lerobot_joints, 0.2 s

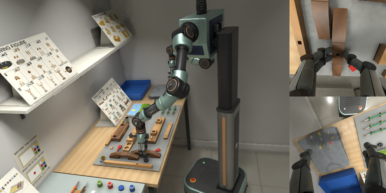R joints 5 0 107 0 -112 -90, 432 -237 233, 0 0 -100, 0 100 0, 126, tips 0 -75 146, 12 74 147, -12 74 147. L joints -25 46 75 53 -55 94, 238 549 47, 0 0 -100, 30 -95 0, 24, tips 0 21 145, 12 -20 146, -12 -20 146. Torso joints 945. Base. Camera -568 1460 992, 57 -71 -42, -81 -57 -15
{"right_j1.pos": 5.0, "right_j2.pos": -0.1, "right_j3.pos": 107.0, "right_j4.pos": -0.1, "right_j5.pos": -112.1, "right_j6.pos": -90.1, "right_grip.pos": 100, "right_thumb_x.pos": 0.0, "right_thumb_y.pos": -74.9, "right_thumb_z.pos": 145.6, "right_index_x.pos": 11.5, "right_index_y.pos": 73.6, "right_index_z.pos": 146.7, "right_middle_x.pos": -11.5, "right_middle_y.pos": 73.6, "right_middle_z.pos": 146.7, "left_j1.pos": -25.3, "left_j2.pos": 45.8, "left_j3.pos": 74.8, "left_j4.pos": 52.7, "left_j5.pos": -54.6, "left_j6.pos": 94.4, "left_grip.pos": 19, "left_thumb_x.pos": 0.0, "left_thumb_y.pos": 21.2, "left_thumb_z.pos": 144.7, "left_index_x.pos": 11.5, "left_index_y.pos": -20.2, "left_index_z.pos": 146.2, "left_middle_x.pos": -11.5, "left_middle_y.pos": -20.2, "left_middle_z.pos": 146.2, "t1.pos": 945.0, "forward.pos": 0.0, "left.pos": 0.0, "turn_left.pos": 0.0}

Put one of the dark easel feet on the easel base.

{"right_j1.pos": 4.9, "right_j2.pos": 0.0, "right_j3.pos": 107.1, "right_j4.pos": -0.1, "right_j5.pos": -112.1, "right_j6.pos": -90.1, "right_grip.pos": 100, "right_thumb_x.pos": 0.0, "right_thumb_y.pos": -74.9, "right_thumb_z.pos": 145.6, "right_index_x.pos": 11.5, "right_index_y.pos": 73.6, "right_index_z.pos": 146.8, "right_middle_x.pos": -11.5, "right_middle_y.pos": 73.6, "right_middle_z.pos": 146.8, "left_j1.pos": -28.8, "left_j2.pos": 49.8, "left_j3.pos": 79.8, "left_j4.pos": 54.8, "left_j5.pos": -54.9, "left_j6.pos": 98.2, "left_grip.pos": 7, "left_thumb_x.pos": 0.0, "left_thumb_y.pos": 3.2, "left_thumb_z.pos": 137.7, "left_index_x.pos": 11.5, "left_index_y.pos": -6.2, "left_index_z.pos": 141.2, "left_middle_x.pos": -11.5, "left_middle_y.pos": -6.1, "left_middle_z.pos": 141.2, "t1.pos": 945.1, "forward.pos": 0.0, "left.pos": 0.0, "turn_left.pos": 0.0}
